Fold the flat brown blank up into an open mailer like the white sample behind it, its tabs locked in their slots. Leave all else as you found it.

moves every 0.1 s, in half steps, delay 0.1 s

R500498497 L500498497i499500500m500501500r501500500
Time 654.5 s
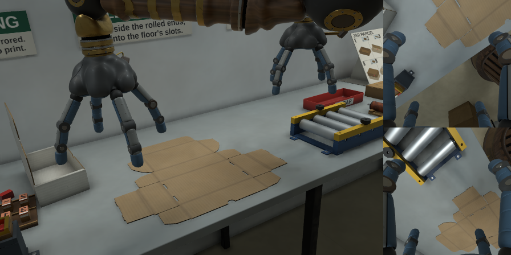C523 R577568489500600500417500444195t500390679i609500679m500609679r391500679e663505428 L452568399500600500583500556195t500610679i610500679m500390679r390500679e550504365

R500488497498510501500t500506500i494500500m500494500r506500500 L500488497t500494500i494500500m500506500r506500500
R500472497496524501500t500512500i489500500m500489500r511500500 L499474496t500488500i488500500m500512500r512500500
R499462496496532501500t500511500i489500500m500489500r511500500 L499464496t500489500i489500500m500511500r512500500
R499460498494534502500t500508500i489500500m500489500r511500500 L500460497t500492500i489500500m500511500r511500500
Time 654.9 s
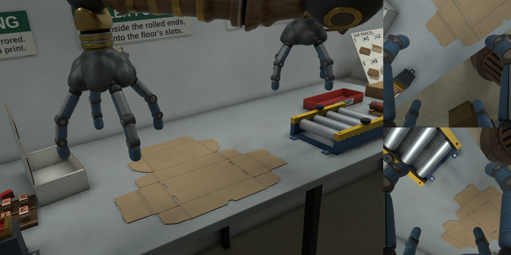C523 R578565489499600498411498454181t500400679i600500679m500600679r400500679e662505429 L452565399500600500583500556181t500600679i600500679m500400679r400500679e551503366

R499460498493534500500t500505500i489500500m500489500r511500500 L499462498t500494500i489500500m500511500r511500500
R500462497493534500500t500505500i489500500m500489500r511500500e492486516 L499462498t500495500i489500500m500511500r511500500
R499462496494534502500t500506500i489500500m500489500r511500500e504476522 L498462497t500494500i489500500m500511500r511500500
R500460497494534502500t500507500i489500500m500489500r511500500e509468526 L499462496t500493500i489500500m500511500r511500500
